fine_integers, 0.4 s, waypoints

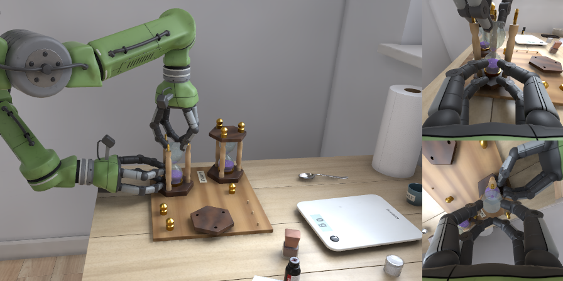R 483 105 128, 0 0 -100, -91 42 0, 26, tips 19 -22 146, 18 20 146, -18 5 145, -18 -6 145. L 437 85 49, 98 11 -16, 11 -99 1, 13, tips 18 15 146, 18 -15 146, -18 -15 147, -18 15 147. Base. Camera 414 -733 506, 16 90 -41, 99 -16 4
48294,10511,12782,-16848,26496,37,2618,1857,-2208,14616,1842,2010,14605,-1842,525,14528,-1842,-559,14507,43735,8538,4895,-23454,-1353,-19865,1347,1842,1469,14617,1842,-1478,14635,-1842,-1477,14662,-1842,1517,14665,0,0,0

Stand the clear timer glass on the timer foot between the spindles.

48326,10514,12392,-16843,26514,36,1116,1857,-1112,14245,1842,369,14010,-1842,-865,13798,-1842,790,13784,43565,8900,3942,-23627,-1386,-19632,1398,1842,1467,14615,1842,-1545,14715,-1842,-1691,14739,-1842,1528,14672,1,-4,2
